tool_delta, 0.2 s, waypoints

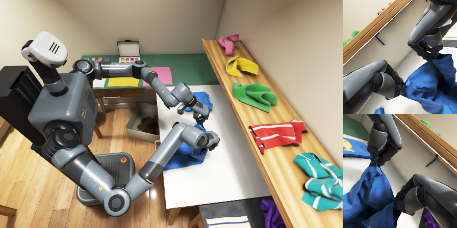R 212 725 408, 9 100 2, 85 -9 51, 0, tips 16 36 124, 24 51 125, 6 51 126, -13 48 121. L 191 706 539, 9 100 2, -99 8 15, 0, tips 17 -39 124, 24 -52 125, 6 -50 126, -13 -47 121. Base. Camera 1721, 4 77 64, 100 -5 0

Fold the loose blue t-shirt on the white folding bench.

R502496500499500500500t507541478i498476488m500485491r500501500 L501504500501500500500t506461478i498525487m500514492r500500500
